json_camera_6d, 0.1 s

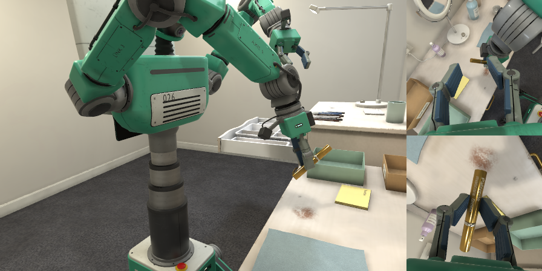R 262 71 692, 36 92 16, -4 -15 99, 17. L 258 -196 745, 15 78 -61, -99 9 -12, 40. Base. Camera 387, -4 -97 -24
{"right": {"position": [0.262, 0.071, 0.692], "rotation": [-0.931, 0.364, 0.019, -0.039, -0.152, 0.988], "gripper": 0.017}, "left": {"position": [0.258, -0.196, 0.745], "rotation": [0.043, -0.622, -0.782, -0.988, 0.088, -0.125], "gripper": 0.040}, "base": [0.000, 0.000, 0.000]}

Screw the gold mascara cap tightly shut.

{"right": {"position": [0.260, 0.083, 0.699], "rotation": [-0.954, 0.262, 0.148, 0.095, -0.205, 0.974], "gripper": 0.000}, "left": {"position": [0.257, -0.196, 0.745], "rotation": [0.043, -0.620, -0.783, -0.988, 0.089, -0.124], "gripper": 0.040}, "base": [0.000, 0.000, 0.000]}
